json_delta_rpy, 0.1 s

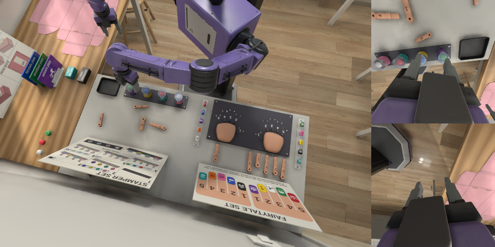R 400 -359 132, -1 0 -100, 87 -50 0, 58. L 511 -41 141, 10 3 -99, 34 -94 1, 58. Base. Camera 576 473 984, -16 -24 -96, -77 64 -3

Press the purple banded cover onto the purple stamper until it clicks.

{"left": {"position": {"x": 0.5, "y": 0.6, "z": 0.7}}}
